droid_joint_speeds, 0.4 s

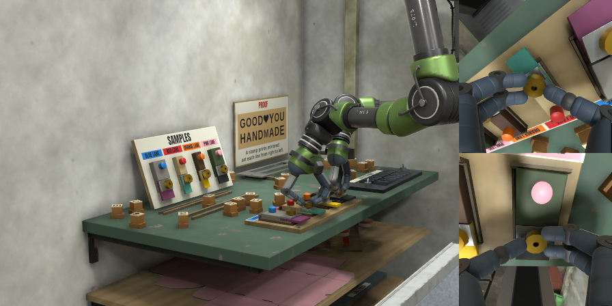R joints -35 -11 100 34 -75 110, 321 9 33, 1 -7 -100, 18 -98 7, 17, tips 0 -18 128, 12 15 129, -12 16 129. L joints -20 -24 111 -35 -76 -104, 321 188 35, -4 -5 -100, 64 77 -6, 17, tips 0 17 128, 12 -17 130, -12 -16 129. Torso joints 816. Base. Camera -468 1648 435, 57 -81 -16, -82 -58 -1

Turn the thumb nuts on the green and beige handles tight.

[-0.23, -0.11, 0.09, -0.87, 0.61, 1.74, 0.99, 0.000, 0.005, -0.002, 0.000, -0.005, -0.002, 0.000, -0.003, 0.000, 0.33, -0.11, 0.07, 0.87, 0.73, -1.83, 0.98, 0.000, 0.000, 0.000, 0.000, 0.000, -0.003, 0.000, 0.000, 0.000, 0.000, 0.000, 0.000, 0.000]
